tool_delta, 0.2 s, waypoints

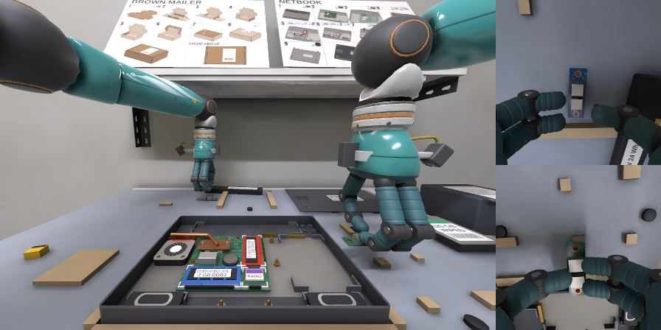R 166 133 212, 1 100 0, -1 0 -100, 8, tips 0 -14 130, 12 11 131, -12 11 131. L -122 140 477, 0 100 0, 7 0 100, 22, tips 0 20 130, 12 -19 131, -12 -19 131. Base. Head 0 8. Camera 979, 0 14 99, 100 0 0

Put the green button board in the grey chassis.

R442524500500499502492t500504498i500497499m500497499 L500499501501500501501t500500500i500500500m500500500 B500500500
